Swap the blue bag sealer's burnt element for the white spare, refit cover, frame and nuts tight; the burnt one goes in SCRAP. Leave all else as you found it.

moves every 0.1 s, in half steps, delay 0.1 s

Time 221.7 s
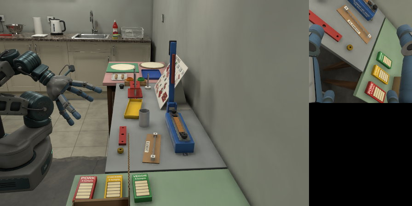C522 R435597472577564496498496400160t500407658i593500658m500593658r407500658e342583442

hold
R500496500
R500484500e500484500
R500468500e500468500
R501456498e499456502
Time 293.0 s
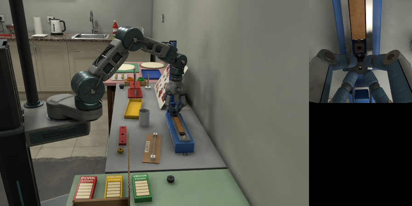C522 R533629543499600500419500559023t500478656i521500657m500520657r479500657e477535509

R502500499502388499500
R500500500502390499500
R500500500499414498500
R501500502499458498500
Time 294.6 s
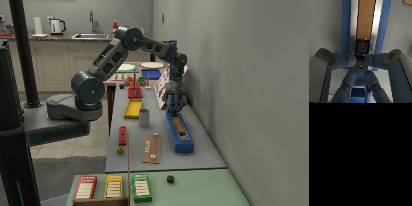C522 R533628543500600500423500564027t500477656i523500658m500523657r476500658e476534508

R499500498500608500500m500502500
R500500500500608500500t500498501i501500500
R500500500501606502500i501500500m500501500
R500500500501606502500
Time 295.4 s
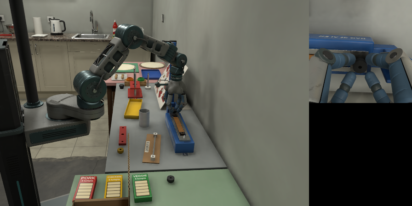C522 R533628543500600500567500574032t500474658i526500658m500526657r474500658e477532510

R498500501500608500500
R498500501500606500500
R500500500500602500500
R502502499500574500500e502504499
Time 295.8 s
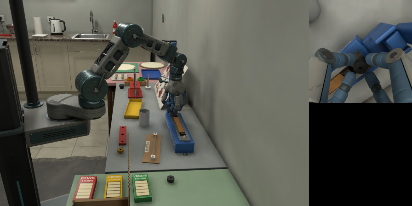C522 R533628543500600500600500504032t500474658i526500658m500526657r474500658e477531511

R500506500500542500500
R499506498500518500500
hold
hold
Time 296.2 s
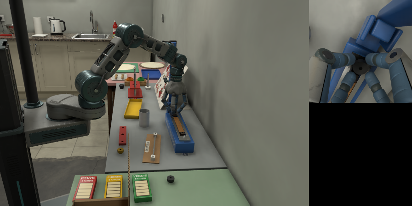C522 R533629543500600500597500476032t500474658i526500658m500526657r474500658e477532511

hold
R500498500500494500500t500505500i495500500m500495500r506500500
R500500500500482500500
R500500500500456500500t500505500i495500500m500495500r506500500
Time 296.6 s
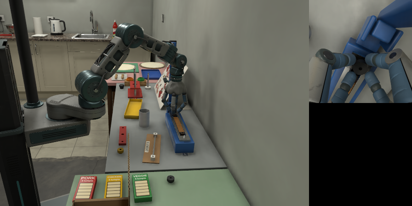C522 R533629543500600500598500479028t500477658i524500658m500524657r477500658e477532511

R500500500500432500500t500501500i495500500m500498500r501500500
R500500500500410500500t500504498i494500497m500495497r506500497
R500500500501396502500t500507496i489500494m500489495r512500494
R500500500501390502500t500511494i485500491m500484492r517500491
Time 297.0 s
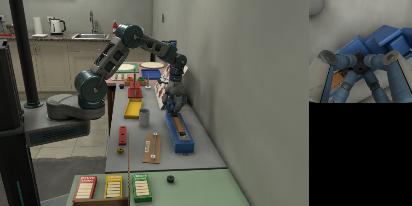C522 R533629543500600500594500534024t500479657i521500658m500521657r479500658e477532511

R500498500500388500500t500510496m500485493r516500492
R500498500500388500500t500509496i486500493
R500498500500390500500e498508492
R500498500500390500500
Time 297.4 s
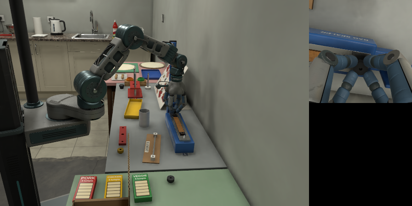C522 R533629543500600500539500592022t500480657i521500657m500521657r480500657e477533510

R500498500502388499500
R500498500500388500500
R500498500500390500500
R500498500500390500500
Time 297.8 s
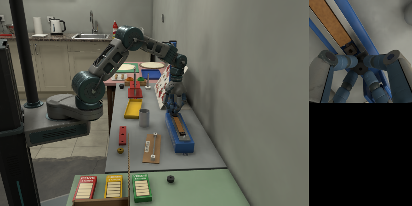C522 R533629543500600500459500591022t500480657i521500657m500521657r480500657e477534509

R500498500500388500500
R500498500500388500500e496508495
R500498500500390500500
R500498500502390499500
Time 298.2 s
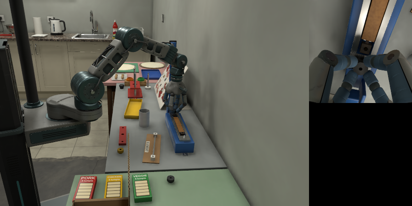C522 R533629543499600500405499531022t500480657i521500657m500521657r480500657e477535508

R500498500502396499500
R500498500499434498500
R500498500499476498500
Rt500507497i488500495m500488494r513500494
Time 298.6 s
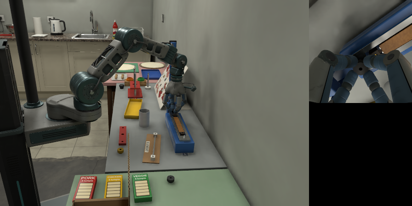C522 R533629543500600500404500472022t500480657i521500657m500521657r480500657e477536508

Rt500506498i490500496m500490496r511500495
R500498500500502500500t500504498i493500497m500493497r508500496
R500496500500508500500t500502499i497500499m500497499r503500499
R500494500500518500500t500499500i501500500m500501500r499500500
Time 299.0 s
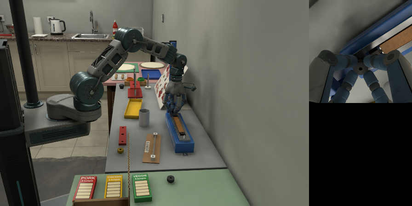C522 R533629543500600500404500473023t500479657i521500657m500521657r479500657e476536508

R500494500500542500500t500497500i503500500m500503500r497500500
R500494500500568500500
R500498500500588500500e499502498
R500500500500600500500t500499500m500501500r498500500
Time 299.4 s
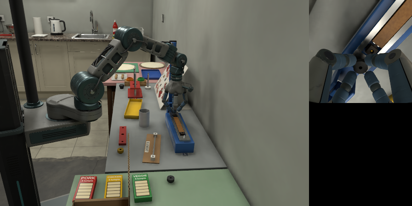C522 R533628543500600500401500511028t500476657i524500657m500524657r477500658e476535508

R499500498500608500500t500499500i501500500m500501500
R500502500501608502500t500499500m500501500
R500500500501608502500i501500500m500501500
R500500500500608500500t500499500
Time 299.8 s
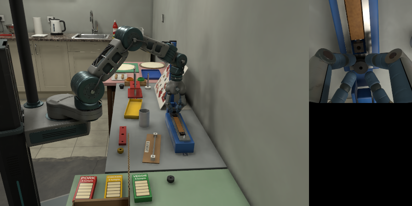C522 R533628543500600500438500578030t500475657i525500657m500525657r475500658e476534508

R498500501500608500500
R498500501500606500500e501500502
R500500500500606500500
R502498499500608500500
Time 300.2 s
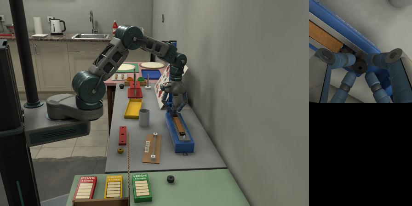C522 R533628543500600500513500599032t500474657i525500657m500525657r475500658e476533509

R500500500501608502500
R500500500501608502500
R500500500500608500500
R500500500500606500500e501498502
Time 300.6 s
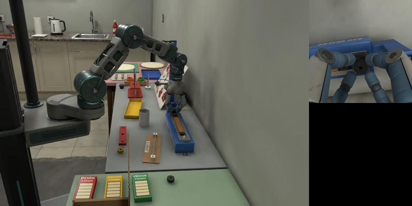C522 R533628543500600500580500559032t500474657i525500657m500525657r475500658e477532510

R500500500500606500500
R499500498500602500500
R500502500500574500500
R500506500500542500500
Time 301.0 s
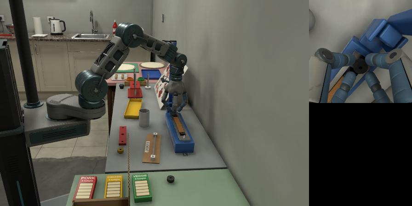C522 R533628543500600500599500488032t500474657i525500657m500525657r475500658e477531511

R500504500500518500500
R500502500
hold
hold
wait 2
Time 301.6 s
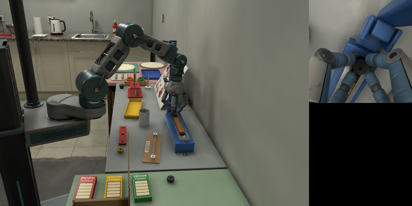C522 R533629543500600500597500476032t500474657i525500657m500525657r475500658e477531511

hold
R500502500
hold
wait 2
R500500500500494500500t500504500i495500500m500495500r505500500
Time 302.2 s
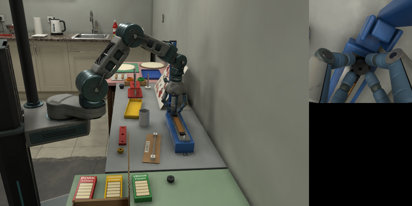C522 R533629543500600500597500476032t500474657i525500657m500525657r475500658e477531511

R500500500500484500500
R500500500500458500500t500504500i495500500m500495500r505500500
R500498500500430500500i499500500m500495500r501500500
R498500501500410500500t500502499i495500498m500496498r505500498e498508492
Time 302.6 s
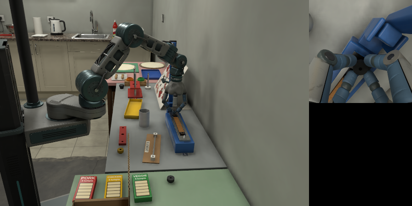C522 R533629543500600500600500499025t500478658i522500658m500522658r478500658e477531511

R498500501500396500500t500506497i489500495m500490495r511500495
R500500500500390500500t500509495i484500492m500485492r516500492
R500500500500388500500t500509496r516500492
R500498500500388500500
